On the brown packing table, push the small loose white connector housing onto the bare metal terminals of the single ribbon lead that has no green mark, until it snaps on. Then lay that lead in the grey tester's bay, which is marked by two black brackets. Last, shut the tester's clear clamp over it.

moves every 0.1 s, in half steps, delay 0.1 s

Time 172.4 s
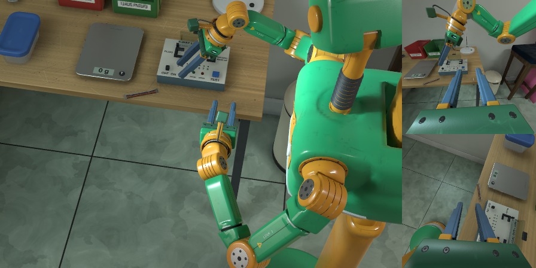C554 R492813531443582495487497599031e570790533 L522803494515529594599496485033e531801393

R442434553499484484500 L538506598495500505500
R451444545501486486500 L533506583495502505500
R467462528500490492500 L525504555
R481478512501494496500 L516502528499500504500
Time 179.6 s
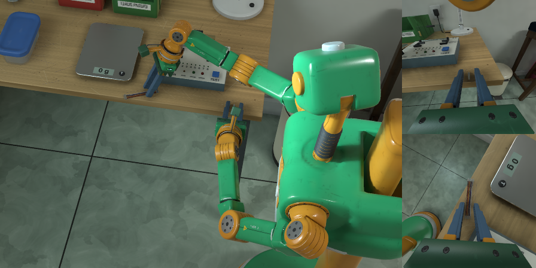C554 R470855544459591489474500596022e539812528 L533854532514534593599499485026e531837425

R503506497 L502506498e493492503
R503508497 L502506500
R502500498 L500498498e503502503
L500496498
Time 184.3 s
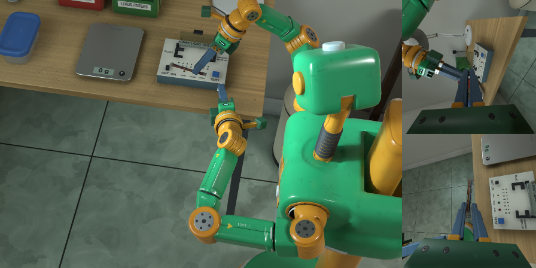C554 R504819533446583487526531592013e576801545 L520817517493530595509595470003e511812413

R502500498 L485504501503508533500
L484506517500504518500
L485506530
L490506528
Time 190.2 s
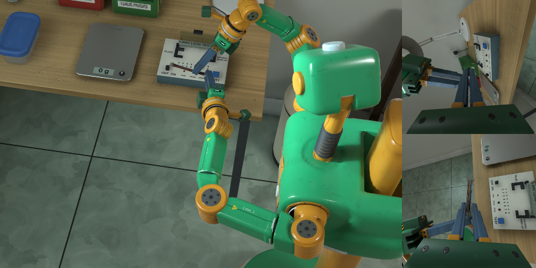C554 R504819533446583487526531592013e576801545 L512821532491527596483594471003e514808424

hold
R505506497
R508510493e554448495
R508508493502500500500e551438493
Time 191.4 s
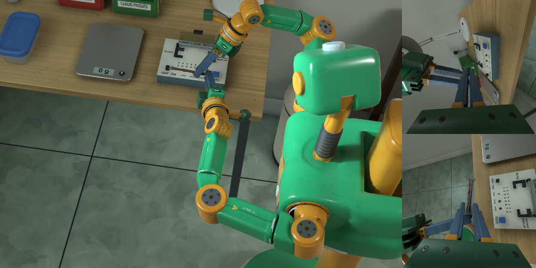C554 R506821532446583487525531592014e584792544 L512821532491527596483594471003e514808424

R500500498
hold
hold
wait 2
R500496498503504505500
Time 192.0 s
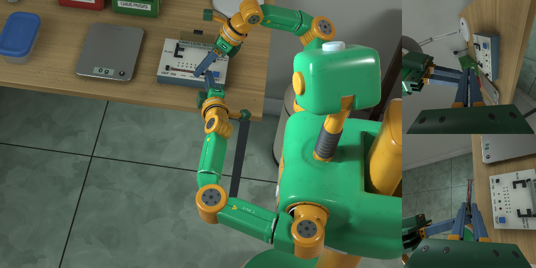C554 R505822532446583487525531592013e584792544 L512821532491527596483594471003e514808424

R500496500504508511500 L500498498
R502494500505508513500
R504496499503506513500 L500498498
R502498498 L498500500
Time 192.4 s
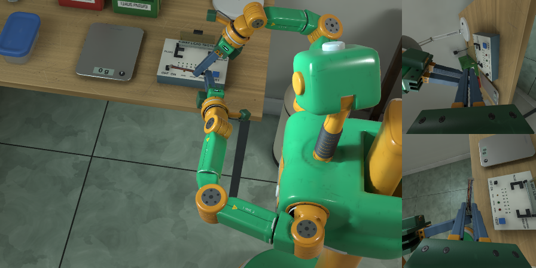C554 R505821532441580491527530591013e589788542 L512821532491527596483594471003e514807424

R500498498500502502500 L494500501
R500500498 L492500500
R503500497 L490498500
L492498500500498500500
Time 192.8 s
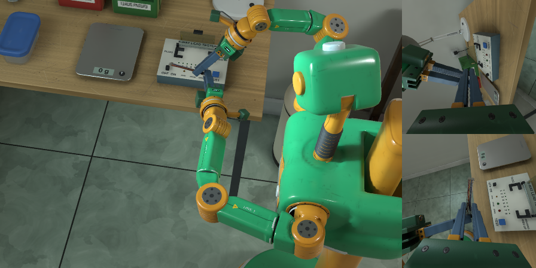C554 R505821533437578493528531591013e592787541 L511821532492527596483594472003e514807424

L492498500
hold
hold
hold
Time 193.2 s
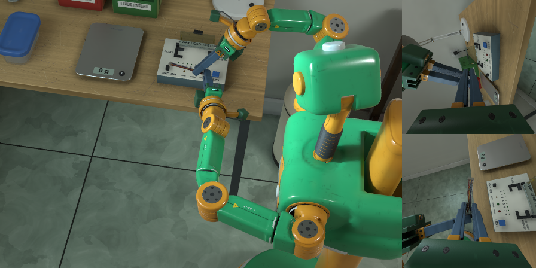C554 R505821533437577493528531591013e592787541 L511821533493528596483594472003e514806424

L488500499
L486500499
L484500499
hold
L484500501
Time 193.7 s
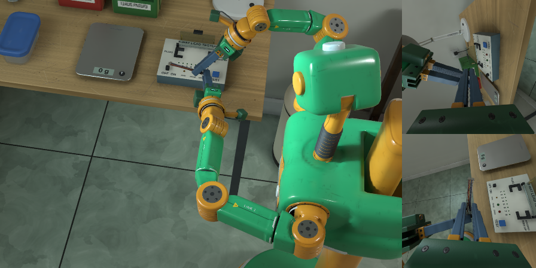C554 R504821533437577493528531591013e592787541 L510821533493527596483595472003e514805424

L484500501
L482500500
hold
L482500500
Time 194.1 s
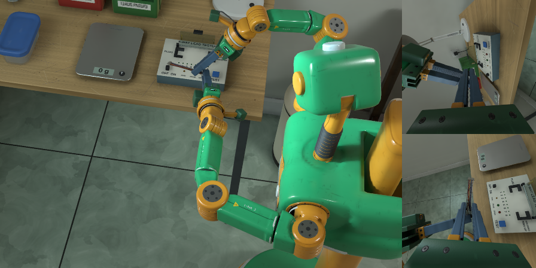C554 R504821533436577493528531591013e591787541 L510821533494527596483595472003e514805424

L480500500
hold
L480500500
hold
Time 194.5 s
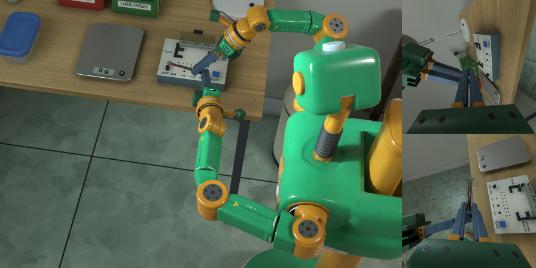C554 R504821533436576493528531591013e591787541 L510821533494527596483595472003e514804424

hold
hold
L479500502
L477500501
hold
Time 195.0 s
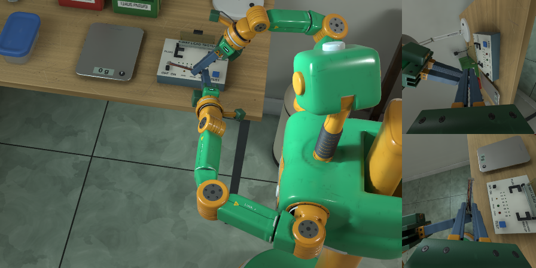C554 R504821533436576494528531591013e591787541 L509821533494527596483595472003e514804424

L477500501
L477500501
L475500501
hold
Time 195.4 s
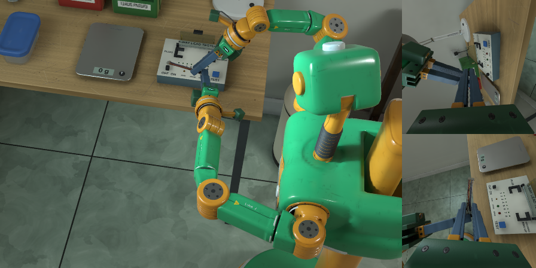C554 R503821533436576494528531591013e591787541 L509821533495527596483595472003e514803424

hold
hold
L488502499
L497502497
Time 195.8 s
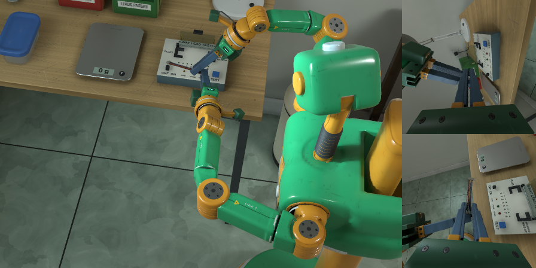C554 R503821533435576494528531591013e591787541 L509821533495527596483595472003e514803424

L503500497
L505500495
L510500494
L511500494
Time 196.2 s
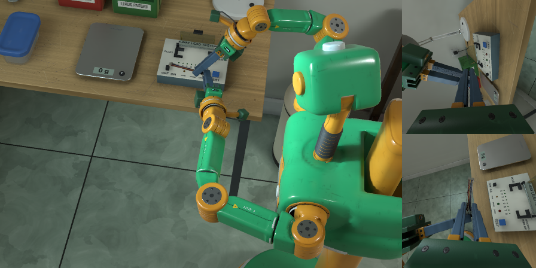C554 R505821532437578493528531591013e592787541 L510821532492528596483594471003e514807424

hold
hold
hold
R498498500502500500514
R498498500502500500506
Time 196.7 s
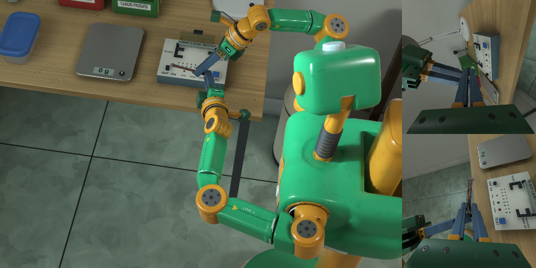C554 R506821532438578492528531591013e592787541 L511821532491527596483594471003e514808424

hold
hold
R502498498500500502500
R500496500502504511500
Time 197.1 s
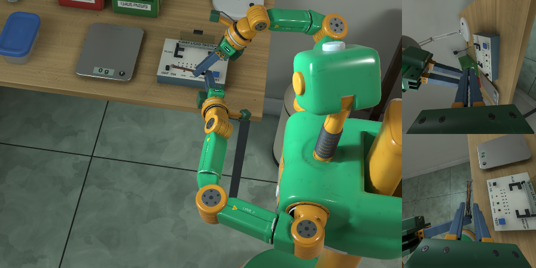C554 R505821532438578493528531591019e591787541 L512821532491527596483594471003e514808424

R498492502504506517500
R498492502508506520500
R500494500508506520500
R500498498503504513500
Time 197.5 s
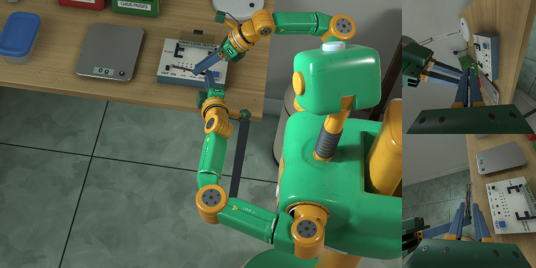C554 R505820533430572497528531591019e597785539 L512821532491527596483594471003e514808424

R500498498
hold
hold
hold
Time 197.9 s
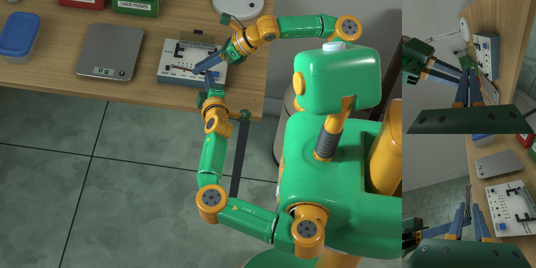C554 R504820533426567499528532591019e599784537 L512821532491528596483594471003e514808424

R503498497500500500481
hold
hold
R500500498
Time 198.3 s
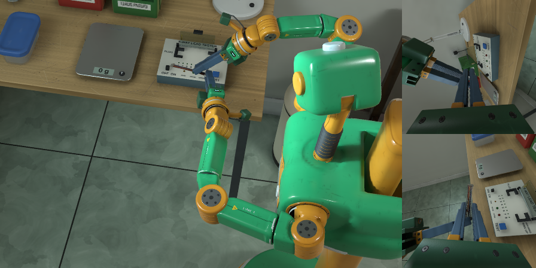C554 R505820533426568499528532591013e599784537 L512821532491528596483594471003e514808424

hold
hold
L502498498500500500514
L503498497500500500513
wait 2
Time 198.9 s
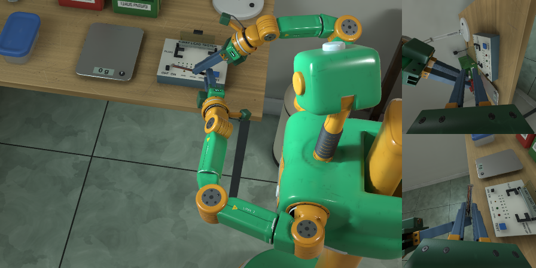C554 R505820533426568499528532591013e599784537 L512821532491528596483594471016e514808424

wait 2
L505498495
L509498488
L515496477
R502500500 L520494465
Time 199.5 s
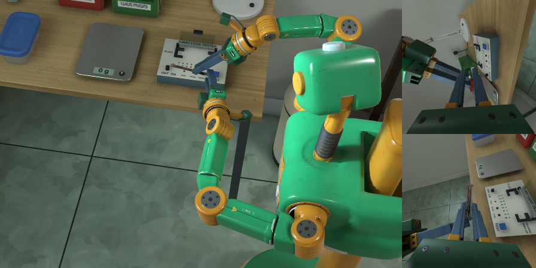C554 R505820533426568499528532591013e599784537 L513821531491528596483594471016e514808423

R504504511504500499500 L525494452
R506512528509498496500 L527494440500500500503e487510456
R511522554514496493500 L527492432e485506446
R516532577518494492500 L525494430
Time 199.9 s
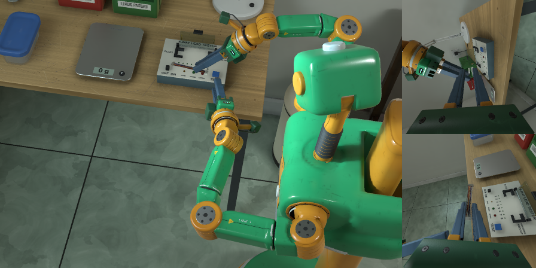C554 R505822537428569500527528592013e599784537 L518820520491528596483594471019e511812416

R519540592521492490500 L524496436
R519542600525492489500 L522496443
R520540598525492487500 L516496456
R518536588523494489500 L510496472
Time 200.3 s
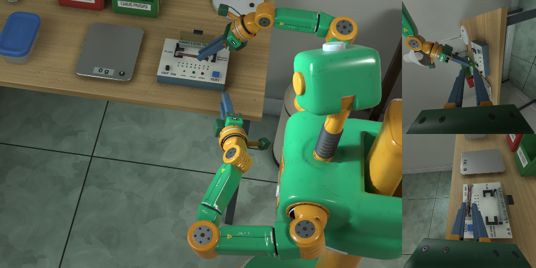C554 R508830557432573505521513597013e598787539 L522819507491528596483594471019e510814405

R514528567518496492500 L507498487
R511518543513498495500 L503500495
R506508520
hold
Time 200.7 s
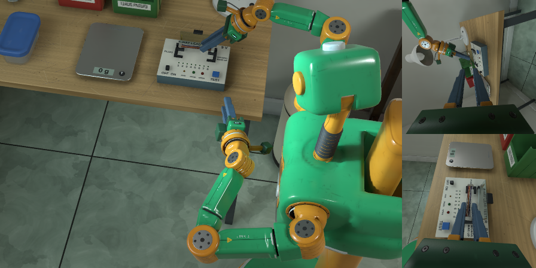C554 R510835570435575511518501598013e595790541 L523818505491528596483594471019e510814402

R502498498
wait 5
R500500498
hold
hold
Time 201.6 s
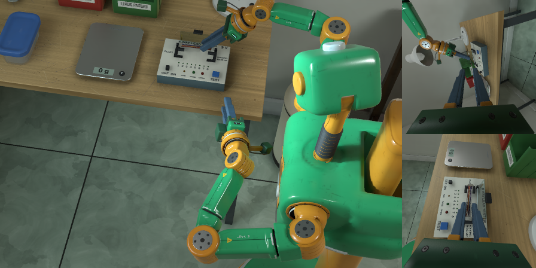C554 R510835570435575512519501598013e595790541 L523818505491528596483594471019e510814402

R500498498
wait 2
R500500500500496500500
R498502502500490500500
R496514501
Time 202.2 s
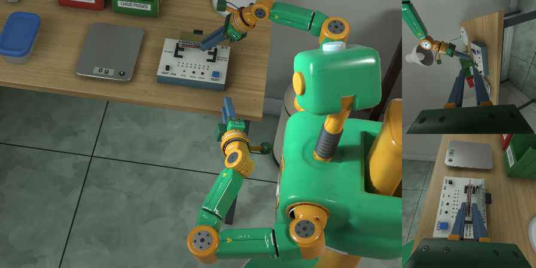C554 R510835570435576510517501599013e594790541 L523818505491528596483594471019e510814402

R500528500502496500500
R502532498
R504528499
R504522499
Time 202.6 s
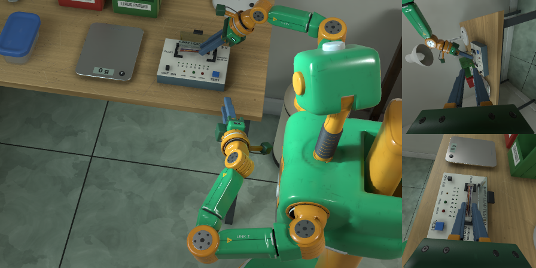C554 R509840571435575508513501599013e593791541 L523818505491528596483594471019e510814402

R503516497
R503506497
hold
hold
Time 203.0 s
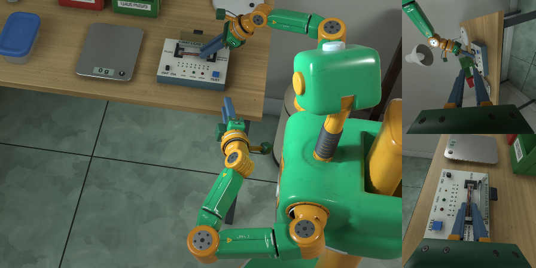C554 R510844571435575508514501599013e593792542 L523818505491528596483594471019e510814402

hold
R500500498
R500504498
R500504498
R500504498
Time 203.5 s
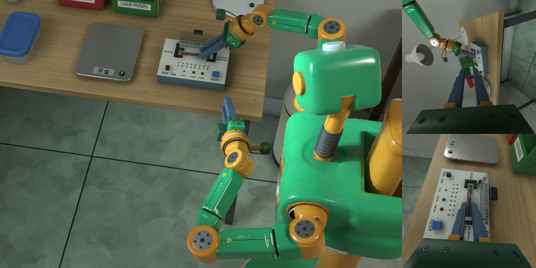C554 R509844571435575508514501599013e593792542 L523818505491528596483594471019e510814402

R502504498
R503504497
R502504498
R500506498
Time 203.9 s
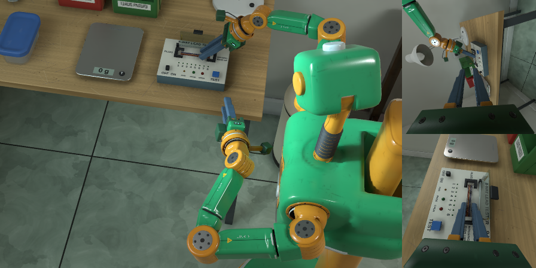C554 R509845571435575509514500599013e593792542 L523818505491528596483594471019e510814402

R500500498
hold
hold
hold
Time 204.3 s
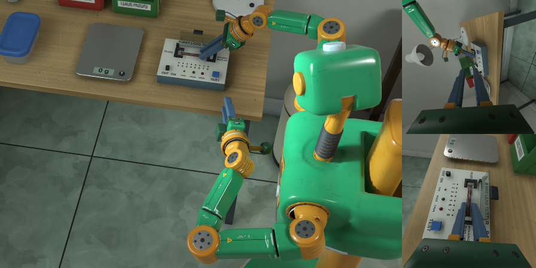C554 R509845571435575509514501599013e593792542 L523818505491528596483594471019e510814402

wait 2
R502500498500500500514
R502500498500500500507
hold
R500500498
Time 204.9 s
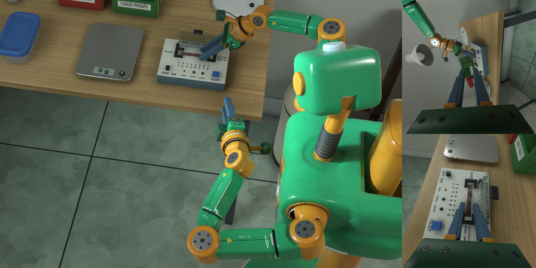C554 R509845571435575509514501599020e593792542 L523818505491528596483594471019e510814402

hold
hold
R500486498
R500472498500502500495
R502458498503514507500
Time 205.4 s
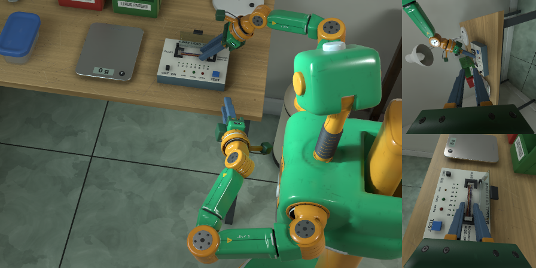C554 R509844571435576508514501599020e593792542 L523818505491528596483594471019e510814402

R503452497507526514494
R503450495508534518500
R501452496508538520492
R500448498508540522500e516468481
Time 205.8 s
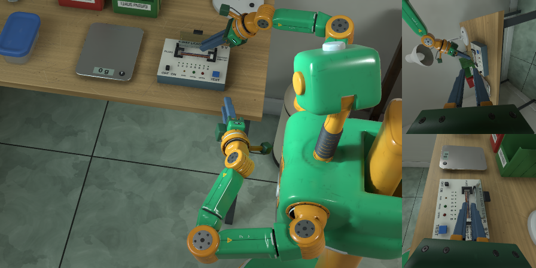C554 R510835570432570522530498595008e598786538 L523818505491528596483594471019e510814402

R505446507508538522500
R516458540505528515500
R524478569502516509500
R527494573
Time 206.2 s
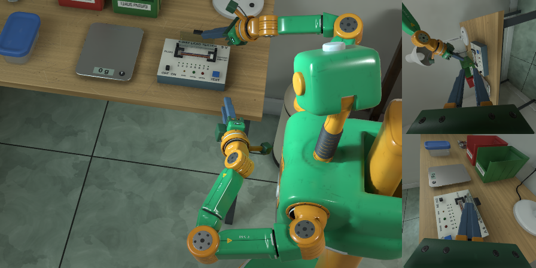C554 R511825574432559543553500585000e601781535 L523818505491528596483594471019e510814402

R523500562
R515498536
R508498512
R504498501
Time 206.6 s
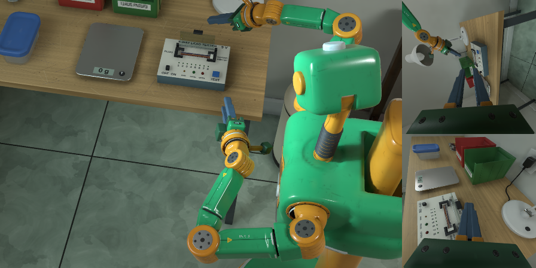C554 R515825586432558544555501584000e600781536 L523818505491528596483594471019e510814402

hold
hold
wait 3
R503500497
hold
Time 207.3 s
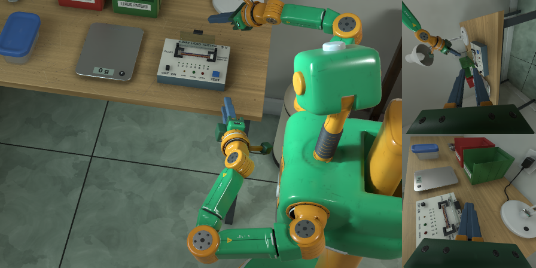C554 R515825587432558545555500583000e600781536 L523818505491528596483594471019e510814402

hold
R500500498
hold
R500504498
R501512496
R501524494
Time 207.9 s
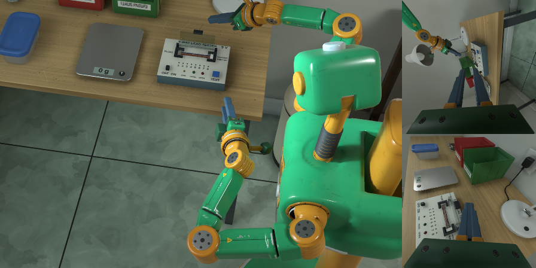C554 R515825587432558545555500583000e600781536 L523818505491528596483594471019e510814402

R502536492502500500500
R499536484
R498520471
R496508460
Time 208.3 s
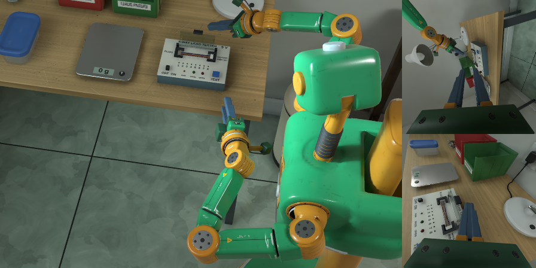C554 R515831586432557545555500583000e600783536 L523818505491528596483594471019e510814402

R496504454
R494512452
R494520454
R493528458
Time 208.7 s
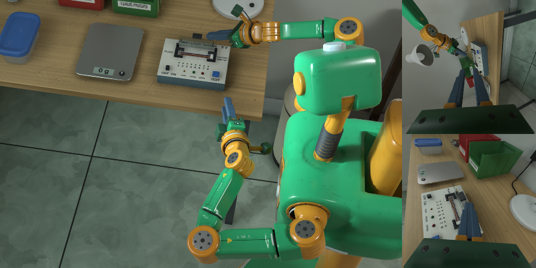C554 R514833576432557546555500583000e603786536 L523818505491528596483594471019e510814402

R495534466
R497532477
R499524485
R500514490
